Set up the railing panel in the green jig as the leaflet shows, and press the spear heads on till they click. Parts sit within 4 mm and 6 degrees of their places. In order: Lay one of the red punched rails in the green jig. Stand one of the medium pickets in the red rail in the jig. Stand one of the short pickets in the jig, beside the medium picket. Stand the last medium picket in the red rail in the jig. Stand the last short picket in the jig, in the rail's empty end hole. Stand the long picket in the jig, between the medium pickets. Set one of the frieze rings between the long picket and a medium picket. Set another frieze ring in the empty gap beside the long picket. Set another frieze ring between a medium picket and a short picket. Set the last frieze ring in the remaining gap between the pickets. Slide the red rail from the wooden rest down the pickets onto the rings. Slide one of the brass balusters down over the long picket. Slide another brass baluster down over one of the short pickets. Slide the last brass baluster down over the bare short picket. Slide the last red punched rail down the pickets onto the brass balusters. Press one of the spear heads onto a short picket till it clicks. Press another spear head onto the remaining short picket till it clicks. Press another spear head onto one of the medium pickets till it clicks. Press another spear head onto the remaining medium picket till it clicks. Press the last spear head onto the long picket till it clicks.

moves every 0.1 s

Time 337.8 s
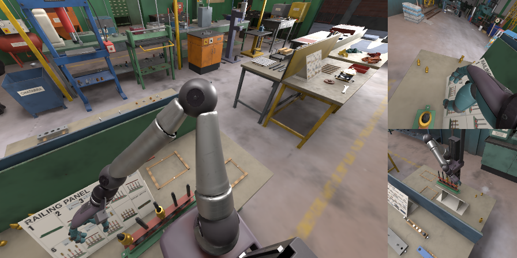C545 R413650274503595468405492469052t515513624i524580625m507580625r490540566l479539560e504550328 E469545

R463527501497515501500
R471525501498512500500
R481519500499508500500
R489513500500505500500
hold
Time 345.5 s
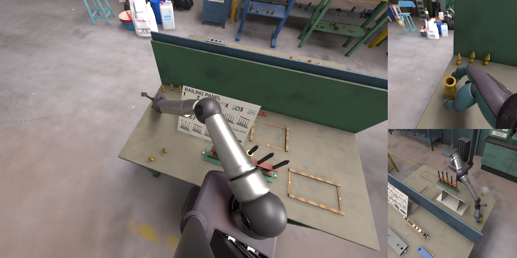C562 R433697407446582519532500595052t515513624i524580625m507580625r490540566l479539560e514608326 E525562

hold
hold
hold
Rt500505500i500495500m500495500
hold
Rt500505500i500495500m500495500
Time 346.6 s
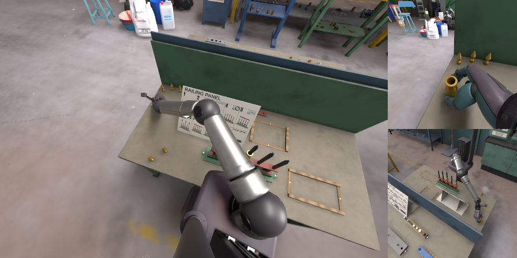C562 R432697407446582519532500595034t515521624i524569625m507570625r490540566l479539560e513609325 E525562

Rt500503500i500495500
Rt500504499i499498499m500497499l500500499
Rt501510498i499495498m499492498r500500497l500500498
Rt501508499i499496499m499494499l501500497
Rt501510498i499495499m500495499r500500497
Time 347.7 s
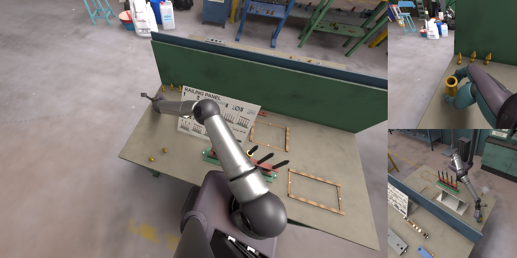C562 R432697407446582519532500595030t515523624i524567625m506568625r491540559l479539553e513609325 E525562

R501495499t501515497i499492498r499501498l500501498
R501491498
R502482497
R504472494500498500500t502517496i499492498m500491497r500502499l500501499
R509460489501496501500t502519495i499491497m500490496
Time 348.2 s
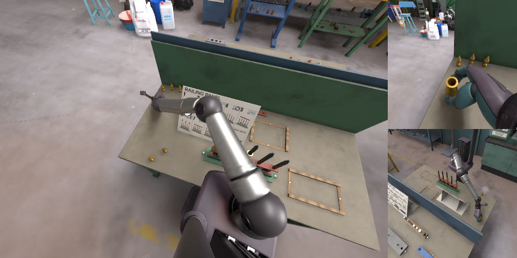C562 R433691406445582518531500595029t514523624i524567625m507568626r490541557l478540551e515604326 E525562

R515451483501493501500t502521494i498490497m499489496l500501499
R522443475502490501500r500502499l500501500
R528440469502487501500t503521494
R535439462502484501500e554437490
R541440458502481501500
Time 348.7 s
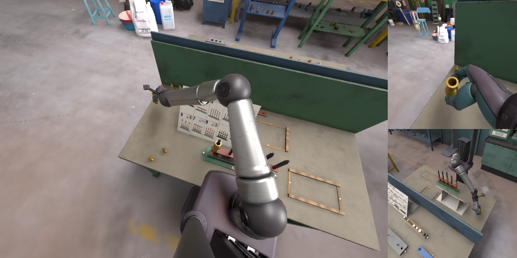C562 R443668394441580511515497599029t514524624i523567625m506568625r490543556l478542551e530580324 E525562

R546443455502479501500
R550446453502479501500
R553450453502479501500
R556454453501479502500
R560458455501478501500
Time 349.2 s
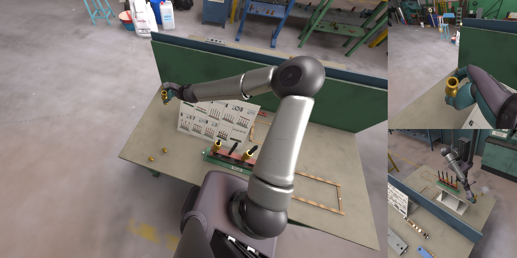C562 R462648377439579498488494599029t514524624i523567625m506568625r490543556l478542551e559558313 E525562

R563460456501479501500
R565463457501480501500
R567466458501481501500e550477445
R570470460501482500500e542479442
R572472461502484500500e534481440
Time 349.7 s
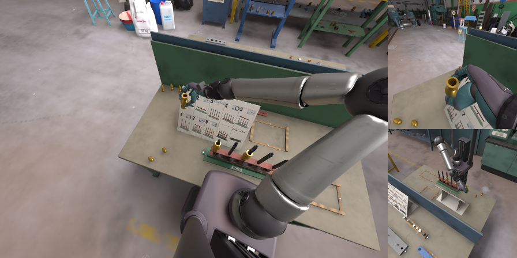C562 R489633359441579483461491592029t514524624i523567625m506568625r490543556l478542551e583547290 E525562

R574474462502486500500
R575476463502488500500
R576479464501489500500
R577482465501491499500
R578484465501493499500
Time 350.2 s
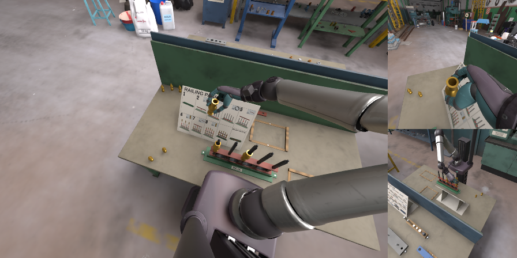C562 R524623342446581475446489583029t514524624i523567625m506568625r490543556l478542551e592540265 E525562

R578486465501494499500
R578488463
R577490463500497499500
R577493461500498499500e498498464
R575495458500498498500
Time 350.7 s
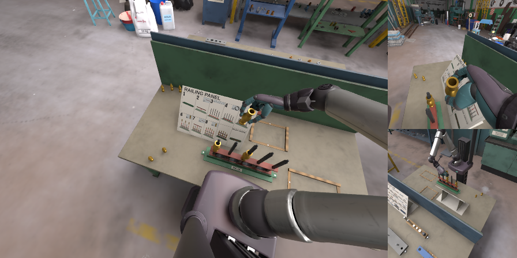C562 R557619327449582474442489581029t514524624i523567625m506568625r490543556l478542551e593538245 E525562

R574498455499498498500
R572501452498498498500
R569504449497497498500
R565507448496497498500
R557511449496496498500
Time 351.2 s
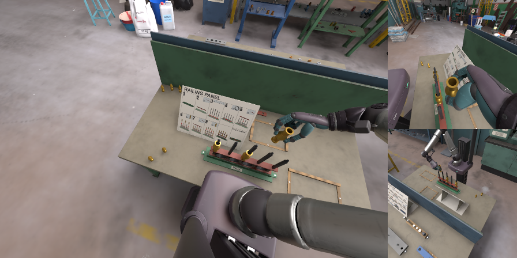C562 R584621308452583470440493579029t514524624i523567625m506568625r490543556l478542551e593540234 E525562

R549515453496495498500
R538518461496495498500
R529520470497496498500
R518519480498497499500
R510517489499498499500
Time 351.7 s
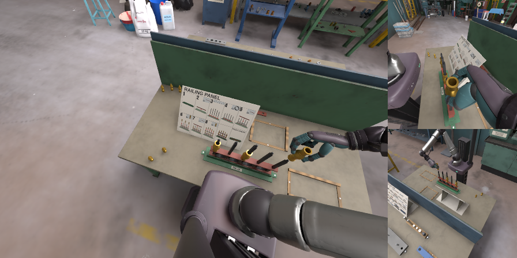C562 R600629292456582464435499576029t514524624i523567625m506568625r490543556l478542551e599544230 E525562

R504513495
R501508498
R500504499
hold
hold
hold
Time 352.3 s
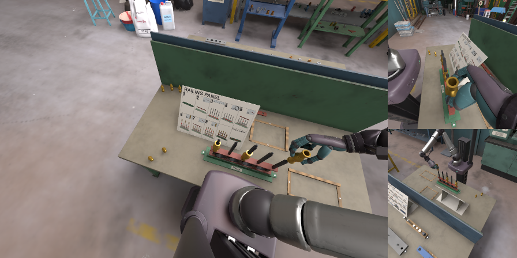C562 R601633291457582463434499576029t514524624i523567625m506568625r490543556l478542551e601546230 E525562

hold
hold
R499499500
R498499501
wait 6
Rm500489496
hold
hold
hold
R499500500500500499500
R498502500501500498500
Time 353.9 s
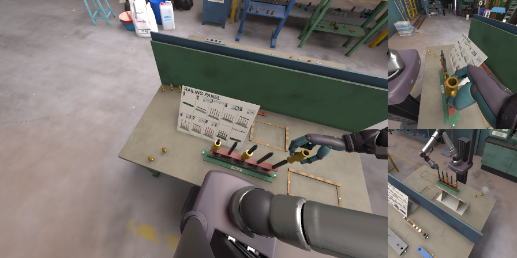C562 R601633291457582463434500576029t514524624i523567625m506568625r490543556l478542551e601546230 E525562

R497504500502500497500
R497505500502500497500
R498505500
R498506500
R499506500500500499500
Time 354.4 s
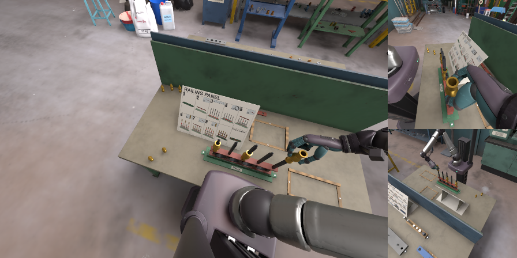C562 R600635291459584464434500576029t514524624i523567625m506568625r490543556l478542551e601546230 E525562

R499506500
R500506499
R499506499
R500506499
R499505500
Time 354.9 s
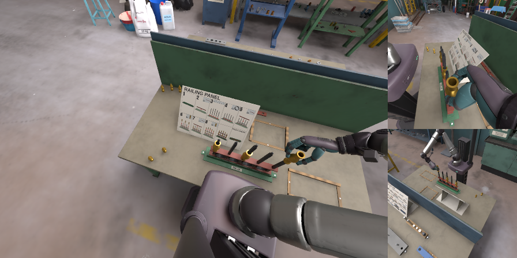C562 R600638291460584464434501576029t514524624i523567625m506568625r490543556l478542551e602547230 E525562

R499504500m500488495
R499503500
hold
hold
hold
R499500499
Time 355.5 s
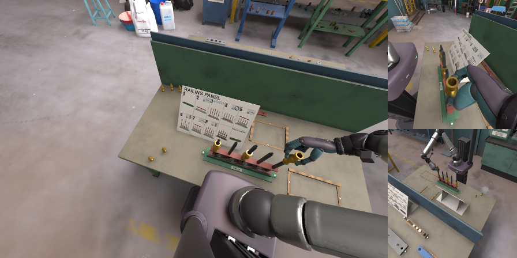C562 R600640291460584464434501576029t514524624i523566625m506568625r490543556l478542551e603548230 E525562

R499504499
R499511499
R499519500
R500528500
R500534499
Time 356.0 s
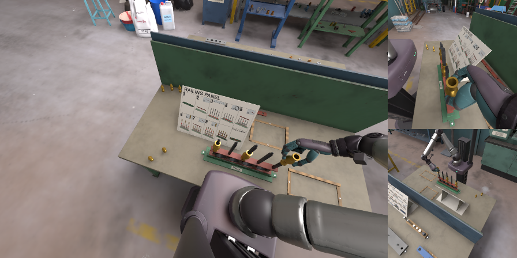C562 R600646291460584464434501575029t514524624i523566625m506568625r490543556l478542551e606551231 E525562

R499537499
R499538499
R499537499
R499534499
R499527499
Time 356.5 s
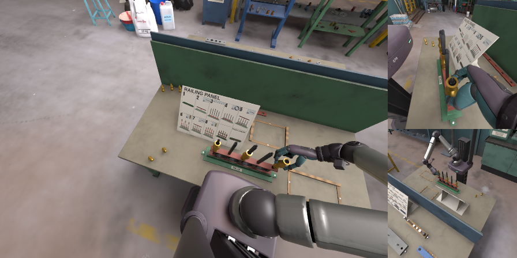C562 R600661291460584464434501576029t514524624i523566625m506568625r490543556l478542551e615560233 E525562

R499519499
R499512499
R499507500
hold
hold
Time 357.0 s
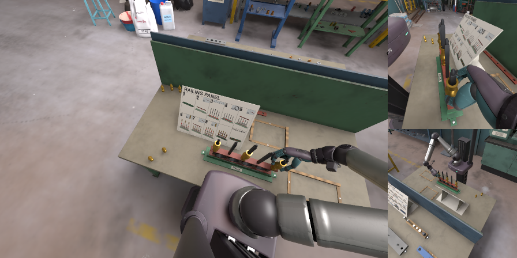C562 R600668291460584464434501576029t515523624i523566625m506567625r490543556l478542551e618563234 E525562

hold
R499499500
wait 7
Rt501515497i499494499m500492497
Rt500504499i500498499m500498499
Rt500499500i500501500m500501500
Rt500497500i500503500m500503500
Rt500495500i500506500m500506500
Rt500493500i500509500m500509500r500499502l500500503
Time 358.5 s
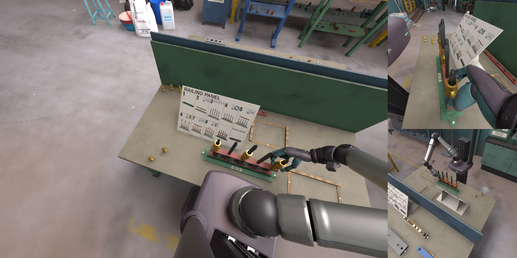C562 R600668291460584464434501576036t515519624i523570625m506571625r490543556l478542551e618563234 E525562

Rt500496500m500506500r500498506l500499503
Rt500499500r500498504l501498506
Rr500498506l501499503
Rr500499505l500500503
Rl500500502
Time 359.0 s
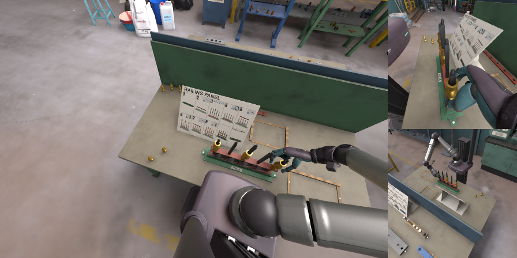C562 R600668291460584464434501576046t515516624i523577625m506577625r490540564l478540557e618563234 E525562

Rr500500502
hold
Rl500500501
R500499500
R501496501l501499501
R504492503
R508482507
R512473511
